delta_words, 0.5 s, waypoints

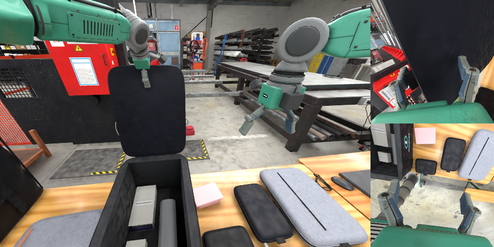R 227 206 309, 0 100 0, 100 0 7, 116. L -171 101 626, -8 70 71, 8 71 -70, 99. Base. Camera 1519, 0 49 87, 100 0 0

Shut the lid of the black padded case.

R right 0 L right 7 up 6 near 74 tipaway 0 close 1 B500500500
